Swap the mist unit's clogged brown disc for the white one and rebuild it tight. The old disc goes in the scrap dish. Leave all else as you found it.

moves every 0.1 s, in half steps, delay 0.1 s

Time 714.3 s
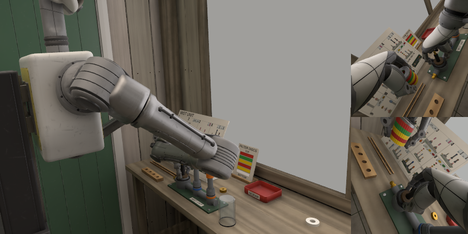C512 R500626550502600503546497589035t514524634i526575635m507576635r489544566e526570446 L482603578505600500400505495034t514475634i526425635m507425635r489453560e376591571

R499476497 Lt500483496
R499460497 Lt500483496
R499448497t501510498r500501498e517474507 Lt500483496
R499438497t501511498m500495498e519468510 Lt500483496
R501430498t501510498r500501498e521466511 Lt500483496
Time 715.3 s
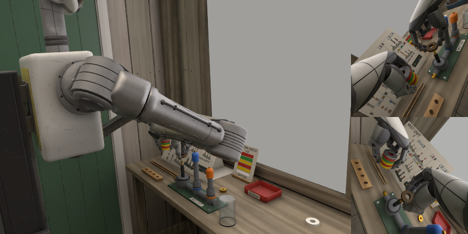C512 R502602550502600503546496589035t514524634i526575635m507576635r489546560e534559448 L482603579505600500400505495034t514475634i526425635m507425635r489453560e376591571

R584468500499482502500t501509499 Lt500483496
R599480490499478502500t501511498i499494499m499495498 Lt500483496
R604494479500478500500t501513497m499494498e537448447 Lt500483496
R603508469500478500500t501515497i499493498m500493498 Lt500483496
R600520463500480500500t501514497 Lt500483496
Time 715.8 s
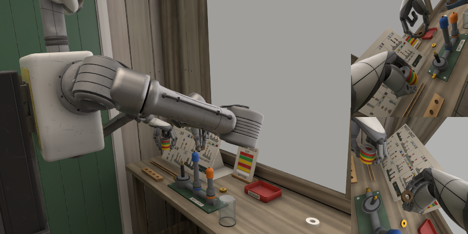C512 R524596549501600502531498595035t514524634i525575635m506576635r489546560e543546439 L482603578505600500400505495034t514475634i526425635m507425635r489453560e376591571

R595532458500480500500t501514497 Lt500483496
R593538454500480500500t501514497 Lt500483496
R589540453500480500500t501514497 Lt500483496
R586542453499482502500t501514497 Lt500483496
R586544453499482502500t501514497 Lt500483496
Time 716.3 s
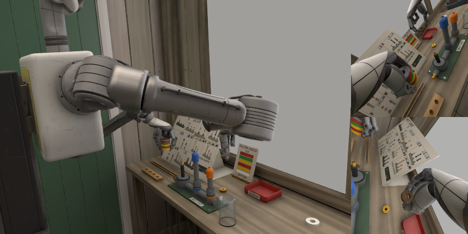C512 R549604539500600501511499599034t514524634i525575635m507576635r489546560e548538426 L482603578505600500400505495034t514475634i526425635m507425635r489453560e376591571

R586544453498480499500t501514497 Lt500483496
R585542455499480497500t501514497 Lt500483496
R586540458498482499500t501514497 Lt500483496
R573536466500484500500t501514497 Lt500483496
R554530475500486500500t501514497 Lt500483496
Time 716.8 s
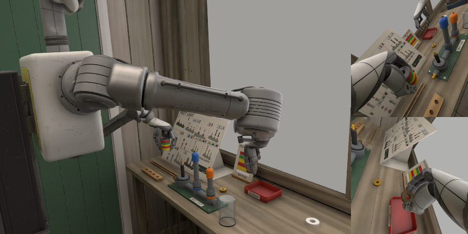C512 R573617527500600500494500600034t514524634i525575635m507575635r489546560e550534425 L482603578505600501400505495034t514475634i526425635m507425635r489453560e376591571

R532528483498492499500t501514497 Lt500483496
R514524491t501514497 Lt500483496
R502516496t501514497m499494498 Lt500483496
Rt500509498i500495499m499496499 Lt500484496
Rt500509498 Lt500484496
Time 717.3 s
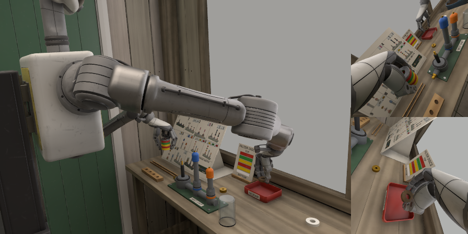C512 R582624523500600500488500599034t514524634i525575635m507576635r489546560e548539428 L482603578505600501400505495034t514475634i526425635m507425635r489453560e376591571

Rt500509498m500496499 Lt500483496
Rt500510498 Lt500484496
Rt500510498 Lt500484496
R496498498t500510498 Lt500484496
R496498500t500510498 Lt500484496
Rt500510498 Lt499484496
Rt500510498 Lt499484496
Rt500510498 Lt499484496
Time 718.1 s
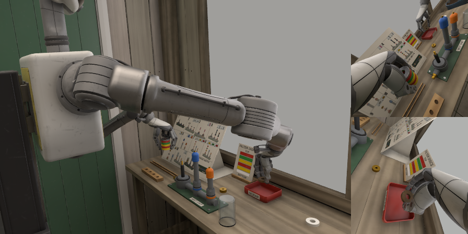C512 R581624524500600500488500599035t514524634i526575635m507576635r489546560e548539428 L482603578505600500400505495034t514475634i526425635m507425635r489453560e376591571

Rt500510498 Lt499484496
R497506496t500510498 Lt499484496
R499524493t500510498 Lt499484496
R499542493t500510498 Lt499484496
R498550495t500510498e485532524 Lt499484496
R497546496t500510498e486528526 Lt499484496
R498534499t500510498 Lt499484496
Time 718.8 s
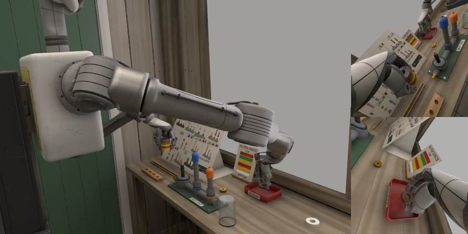C512 R581632523500600500488500599035t514524634i526575635m507576635r489546560e545544431 L482603578505600501400505495034t514475634i526425635m507425635r489453560e376591571

R498520499t500510498 Lt499484496
Rt500510498 Lt499484496
Rt500510498 Lt499484496
Rt500510498 Lt499484496
Rt500510498 Lt499484496
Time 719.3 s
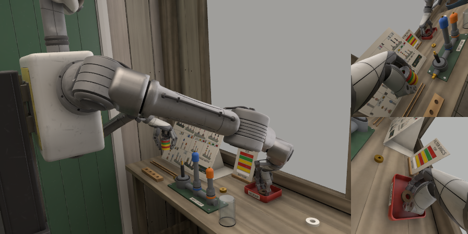C512 R582638523500600500488500599035t514524634i526575635m507576635r489546560e544548433 L482603578505600500400505495034t514475634i526425635m507425635r489453560e376591571

Rt500505499i499497499m500498499 Lt499484496
Rt500501500i500499500m500499500 Lt499484496
Rt500499500i500501500m500501500 Lt499484496
Lt499484496
Rt500499500i500501500m500501500 Lt499484496
Ri500501500m500501500 Lt499484496
Rt499496500i500504500m500504500 Lt499484496
Rt500497500 Lt499484496
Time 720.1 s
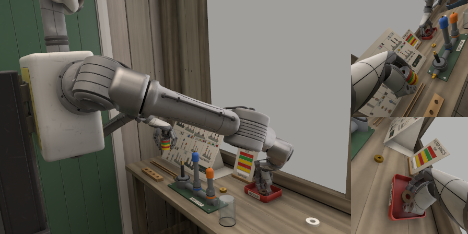C512 R582638523500600500488500599039t514522634i526577635m507577635r489546560e544548433 L482603578505600500400505495034t514475634i526425635m507425635r489453560e376591571

Rt500498500i500503500m500504500r500499503 Lt499484496
Ri500502500r500499506 Lt499484496
R496488498i500502500r500499506 Lt499484496
R496470498m500501500r500499506 Lt499484496
R499452497t500499500m500501500r500499505 Lt499484496
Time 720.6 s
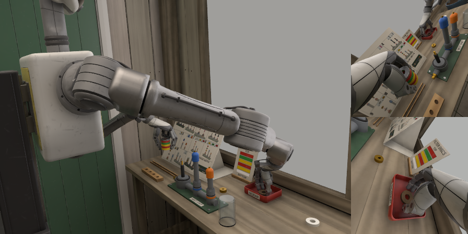C512 R581637523500600500488500599046t513519634i526582635m507582635r489545566e544547433 L482603578505600500400505495034t514475634i526425635m507425635r489453560e376591571

R500444496i500501500r500499504 Lt499484497
R506448485500504500500m500501500 Lt499484497
R512464470500512500500e512470465 Lt499484496
R521478448502524501500t500499500i500501500m500501500e513470450 Lt499483496
R531486426502536501500 Lt499483496
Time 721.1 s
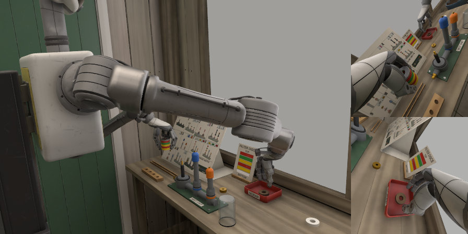C512 R583626520501600500492500600048t513518634i526583635m507583635r489544571e548539425 L482603578505600500400505495034t514476634i526425635m507425635r489453560e376591571

R539494410500542500500t500499500i500501500m500501500 Lt499484496
R543500403500544500500t500499500i500501500 Lt499484496
R542504400502544501500t500499500i500502500m500501500 Lt499484496
R542508400502544501500t500499500 Lt499484496
R543510403500544500500t500499500m500501500 Lt499484496
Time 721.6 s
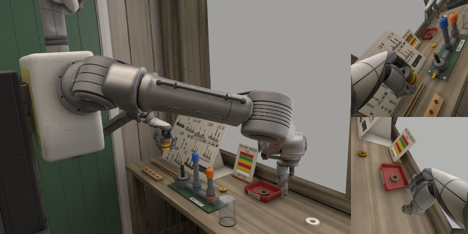C512 R594624497500600500529500596051t513517634i526584635m507585635r489544571e549534404 L482603578505600500400505495034t514475634i526425635m507425635r489453560e376591571

R542510405500544500500t500499500 Lt499484496
R539508410500542500500t500499500m500501500 Lt499484496
R534504425501536498500t500499500 Lt499484496
R522506446501526498500 Lt499484496
R512514470498514499500 Lt499484496
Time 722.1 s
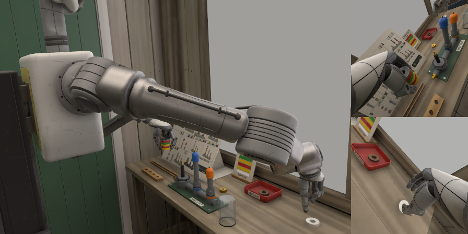C512 R605627473500600501563500578053t513516634i526585635m507586635r489544571e543539387 L482602578505600500400505495034t514475634i526425635m507425635r489453560e376591571

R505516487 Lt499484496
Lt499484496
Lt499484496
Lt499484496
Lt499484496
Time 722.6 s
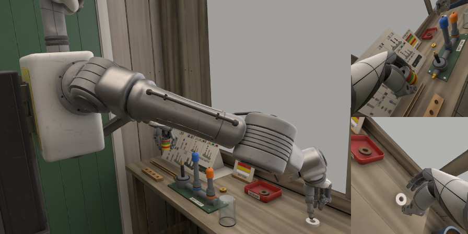C512 R607629469500600500567500574053t513516634i526585635m507586635r489544571e541542386 L482603578505600501400505495034t514475634i526425635m507425635r489453560e376591571

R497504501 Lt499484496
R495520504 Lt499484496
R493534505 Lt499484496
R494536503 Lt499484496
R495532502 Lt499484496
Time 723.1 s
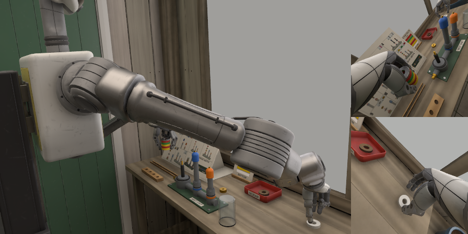C512 R606635469500600500567500574053t513516634i526585635m507586635r489544571e541545387 L482603578505600501400505495034t514475634i526425635m507425635r489453560e376591571

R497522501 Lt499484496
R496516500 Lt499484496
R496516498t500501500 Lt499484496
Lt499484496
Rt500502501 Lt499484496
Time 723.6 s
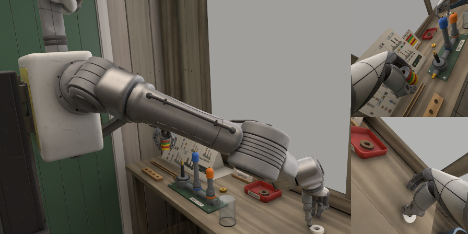C512 R606637470500600499567501574054t513515633i526585635m507586635r489544571e541547390 L482602578505600501400505495034t514475634i526425635m507425635r489453560e376591571

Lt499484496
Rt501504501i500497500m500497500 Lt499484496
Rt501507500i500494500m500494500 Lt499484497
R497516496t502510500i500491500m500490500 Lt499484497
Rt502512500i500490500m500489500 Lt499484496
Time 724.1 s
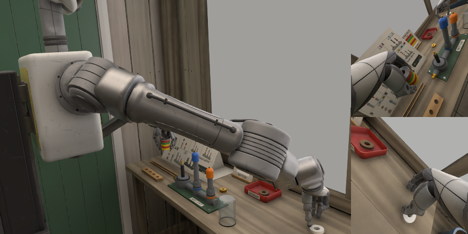C512 R606637470499600498567502574050t513515634i526581635m507582635r489544571e541547390 L482603578505600501400505495034t514476634i526425635m507425635r489453560e376591571

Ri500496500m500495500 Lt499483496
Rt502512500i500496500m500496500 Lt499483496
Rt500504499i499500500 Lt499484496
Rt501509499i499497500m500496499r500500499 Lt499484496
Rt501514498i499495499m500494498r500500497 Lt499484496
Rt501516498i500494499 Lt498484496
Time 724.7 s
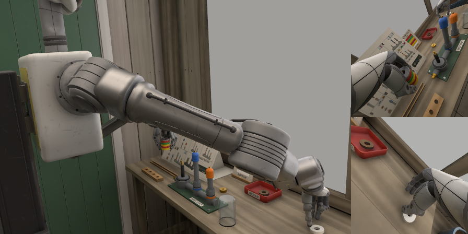C512 R606637470499600498567502574040t513516634i525573635m507571635r489544571e541547390 L482603578505600500400505495034t514475634i526425635m507425635r489453560e376591571

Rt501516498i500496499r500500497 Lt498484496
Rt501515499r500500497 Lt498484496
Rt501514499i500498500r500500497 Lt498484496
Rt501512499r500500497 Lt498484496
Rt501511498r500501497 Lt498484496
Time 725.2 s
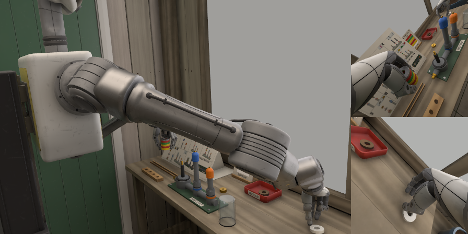C512 R606637470499600498567502574026t514525634i525567634m507567634r489544565e541547390 L482602578505600501400505495034t514476634i526425635m507425635r489453560e376591571

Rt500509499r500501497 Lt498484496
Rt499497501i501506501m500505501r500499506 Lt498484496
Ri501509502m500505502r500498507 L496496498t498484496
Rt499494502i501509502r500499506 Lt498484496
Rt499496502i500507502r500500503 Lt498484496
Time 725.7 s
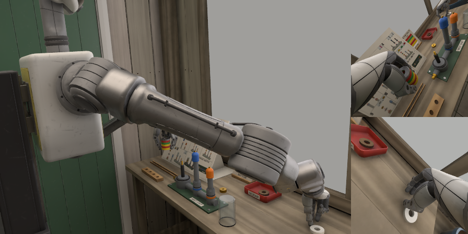C512 R606639470500600500567500574024t515530633i526570635m507571635r489543569e540549390 L482602578505600501400505495034t514476634i526425635m507425635r489453560e376591571

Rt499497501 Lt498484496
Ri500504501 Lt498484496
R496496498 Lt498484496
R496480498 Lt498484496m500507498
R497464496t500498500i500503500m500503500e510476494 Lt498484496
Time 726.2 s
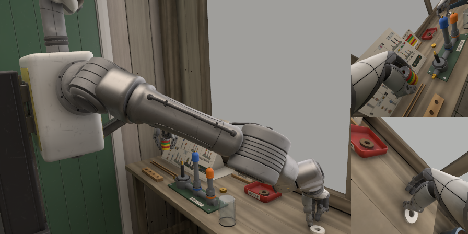C512 R606639470500600500567500574030t515527635i526575636m507572636r489543571e540548389 L482602578505600501400505495034t514476634i526425635m507425635r489453560e376591571

R497458494i500500499e508468489 Lt498484496
R497464489500502500500i500499499 Lt498484496
R497470485500504500500t500497500i500502500m500504500 Lt498484496
R494476481500508500500t500499500i500501500m500502500 Lt498484496
R494484477500516500500t499496500i500504500m500505500 Lt498484496
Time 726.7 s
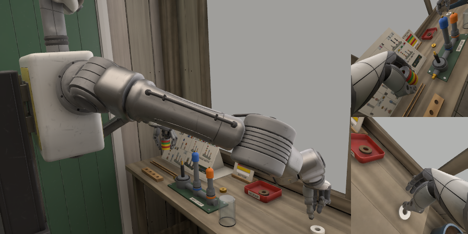C512 R606630467500600500569500572035t514525634i526577636m507576636r489543571e541542385 L482602578505600501400505495034t514475634i526425635m507425635r489453560e376591571

R494490474502524501500t500499500i500501500m500501500 Lt498484496
R494494469500526500500t499496500i500504500m500504500 Lt498484496
R496498470500524500500t500499500i500501500m500501500 Lt498484496
R496504478500518500500t499496500i500504500m500504500 Lt498484496
R496508486500512500500t499494500i500506500m500506500 Lt498484496
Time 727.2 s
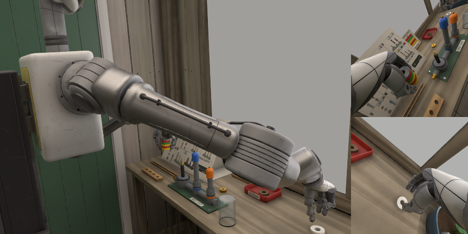C512 R605628460500600500582500557042t514522634i526580636m507580636r489543571e537545378 L482602578505600501400505495034t514475634i526425635m507425635r489453560e376591571

Lt498484496
Lt498484496
R498498499 Lt498484496
Lt498484496
R496504498i500499500 Lt498484496
R496520498 Lt498484496
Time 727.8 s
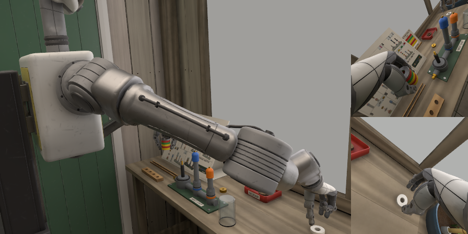C512 R605629458500600500584500554054t513516635i526586636m507586636r489543571e536546377 L482602578505600501400505495034t514475634i526425635m507425635r489453560e376591571

R496532498m500499500 Lt498484496
R498536499 Lt498484496
R498534499 Lt498484496
R498524499 Lt498484497
R497514501 Lt498484497
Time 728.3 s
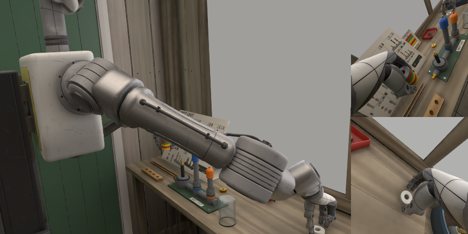C512 R605638458500600500584500554053t513516634i526585636m507585636r489543571e534552379 L482602578505600501400505495034t514475634i526425635m507425635r489453560e376591571

Lt498484496
R496502498m500501500 Lt498484496
Lt498484496
Rt500500499 Lt498484496
Rt501503500i500497500m500497500 Lt498484496
Rt501506500i500493500m500494500 Lt498484496
Rt502509500i500490500m500490500 Lt498484496
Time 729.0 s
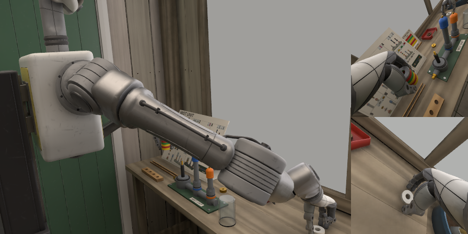C512 R605639458500600500584500554052t513516634i526585636m507585635r489543571e534553380 L482602578505600501400505495034t514475634i526425635m507425635r489453560e376591571

Rt502512500i500489500m500489500 Lt498484496
Ri500494500m500495500 Lt498484496
Rt500500499i500499500m500499500 Lt498484496
Rt500504499i499498499m500498499r500500499 Lt498484496
Rt500509498i499496499m500496498r500500497 Lt498484496
Rt501512498i499495499m500495498 Lt498484496
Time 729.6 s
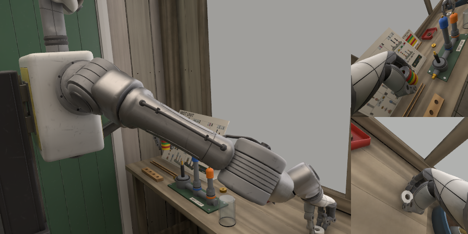C512 R605639458500600500584500554037t514522634i526575636m507576635r489543571e534553380 L482602578505600501400505495034t514475634i526425635m507425635r489453560e376591571

Rt501512498r500500497 Lt498484496
Rt501512498i500494499m500494499r500500497 Lt498484496
Rt501512498r500500497 Lt498484496
Rt500512498r500500497 Lt498484496
R496498498t500512498r500501497 Lt498484496
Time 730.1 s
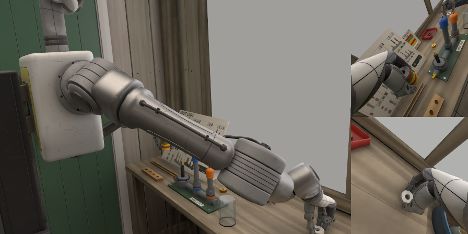C512 R605639458500600500584500554035t514523634i526574635m507575635r490543566e534553380 L482602578505600501400505495034t514475634i526425635m507425635r489453560e376591571

R496488498t500512498r500501497 Lt498484496
R497474501t500510498i499496499m500495498r500501497 Lt498484496
R497458501t500508499m500496499r500501498e511470492 Lt498484496
R492452507t500508499 Lt498484496
R481456519t500509499r499502499 Lt498484496
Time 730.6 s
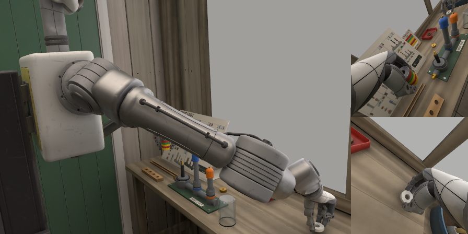C512 R605635458500600500584500554035t514523634i526574635m507575635r489544562e535550378 L482602578505600501400505495034t514475634i526425635m507425635r489453560e376591571

R464464537500496500500t500509499 Lt498484496i500508498
R449468557500494500500t500509498 Lt498484496
R438468573500492500500t500510498m499495498 Lt498484496
R432466579500492500500t500512497i499495499 Lt498484496
R432464584500492500500t500512498e516504538 Lt498484496
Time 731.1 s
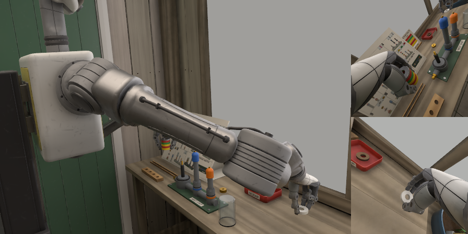C512 R595625470500600500582499557035t514523634i526574635m507575635r489546561e536548379 L482602578505600501400505495034t514475634i527425635m507425635r489453560e376591571

R435462583500492500500t500512498 Lt498484496
R435462583499492502500t500512498 Lt498484496
R435462583499492502500t500512498 Lt498484496
R434460585500492500500t500512498 Lt498484496
R435460583500492500500t500511498e515506565 Lt498484496
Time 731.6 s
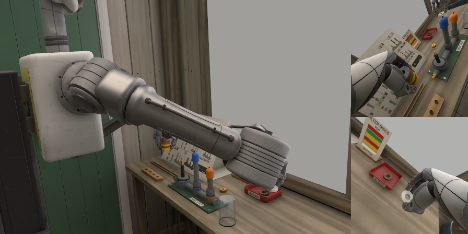C512 R578615492500600500578500562035t514523634i525575635m506575635r488546560e539550390 L482602578505600501400505495034t514475634i527425635m507425635r489453560e376591571

R437460584500492500500t500511498e517500570 Lt499484496
R435462583500492500500t500511498e514502576 Lt499484496
R435464583500492500500t500512498e510504578 Lt499484497
R433462582499492502500t500512498 Lt499484497
R431464578499492502500t499511498 Lt499484497
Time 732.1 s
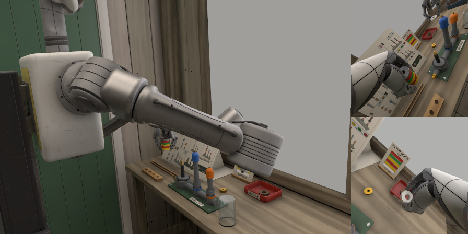C512 R561606515501600500573499568035t514523634i525575635m506575635r488546561e543551408 L482603578505600501400505495034t514475634i527425635m507425635r489453560e376591571

R429466577500490500500t499511498 Lt499484496i498508498
R427468577503490499500t499511498e497500582 Lt499484496
R422472574502488501500t499512498i500495499e492498582 Lt499484496
R416478571500488500500t499512498e488500582 Lt499484496
R411484564500486500500t499508498i500497499m500496499e482504579 Lt499484496
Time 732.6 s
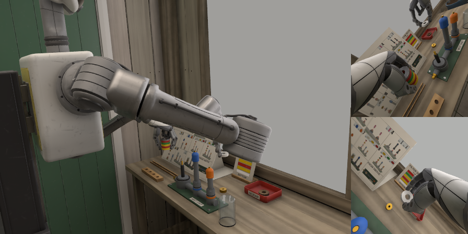C512 R541597536500600500567500574035t514523634i525575635m506575635r488546561e542552430 L482603578505600501400505495034t514476634i526425635m507425635r489453560e376591571

R405492554500484500500t499508498i500496499e479510568 Lt499484496
R400502542502484501500t499510498e475514559 Lt499484496
R398514529502482501500t498508499 Lt499484496
R400524512500480500500t498508499i499497500 Lt499484496
R410532499500482500500t498508499 Lt499484496
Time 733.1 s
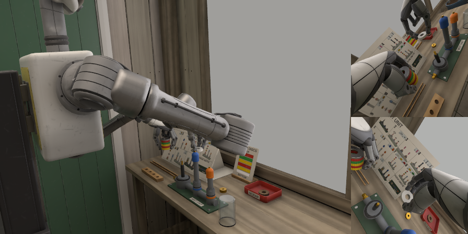C512 R516597550500600500556500583035t514523634i526574635m506575635r488546560e537555447 L482603579505600500400505495034t514476634i526425635m507425635r489453560e376591571

R431530493502486501500t498509498 Lt499484496
R456526492502492501500t498508498 Lt499484496
R480522496t498508498i500496499 Lt499484497
R492518498t498508499e497504501 Lt499484497
Rt498508499 Lt499484496
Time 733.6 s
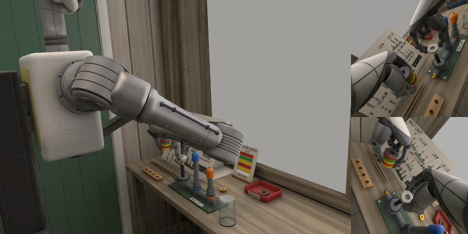C512 R500605550501600500547499588035t514523634i526575636m506575635r488546561e531562449 L482603578505600500400505495034t514475634i526425635m507425635r489453560e376591571

R499500497t498508498 Lt499483496
Rt498509498 Lt499483496
Rt498509498 Lt499484496
Rt498509498 Lt499484496
Rt498509499 Lt499484496
R502498496t498508499m501497499 Lt499484496
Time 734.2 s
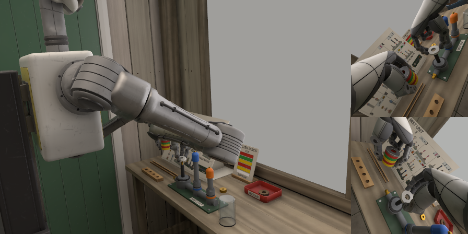C512 R500606550500600500547500588035t514523634i526574636m506575635r488546561e531562450 L482603578505600500400505495034t514476634i526425635m507425635r489453560e376591571

Rt498508499 Lt499484496
Rt498509498 Lt499484496
Rt498509498i499497499 Lt499484496
Rt498509498 Lt499484496
R499500497t498508499 Lt499484496
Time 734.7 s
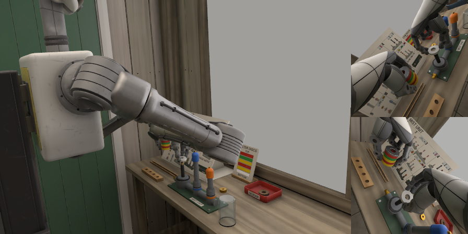C512 R500606550500600500547500588035t514523634i526575635m507575635r488546561e531562449 L482603579505600500400505495034t514476634i526425635m507425635r489453560e376591571

R499506497t498508499m499496499 Lt499484496
R501514498t498508499 Lt499484497
R501520498t498508499 Lt500484497
R499522497t498508499m500496499 Lt500484497
R499520497t498508498 Lt500483496
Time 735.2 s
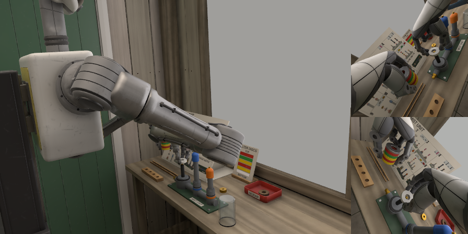C512 R500609550500600500547500588035t514523634i526575635m507575635r488546561e531563449 L482603579505600500400505495034t514476634i526425635m507425635r489453560e376591571

R499516497t498508498 Lt500483496
R499518497t498508498 Lt500483496
R499524497t498508499 Lt500484496
R499534497t498508499 Lt500484496
R499540497t498508499 Lt500484496
